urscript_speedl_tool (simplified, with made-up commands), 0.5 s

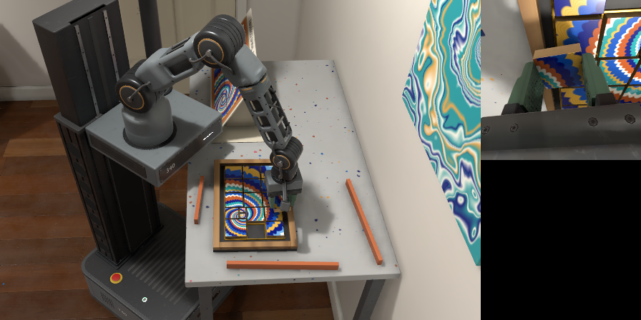R 131 1118 938, 0 100 0, -99 0 -16, 47. Base. Camera 2007, 1 71 70, 100 -1 0

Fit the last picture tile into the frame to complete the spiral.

speedl(in_tool([0.057, 0.084, 0.001, 0.01, 0.00, -1.47]), a=5)
rq_move(142)
set_base([0.000, 0.000, 0.000])
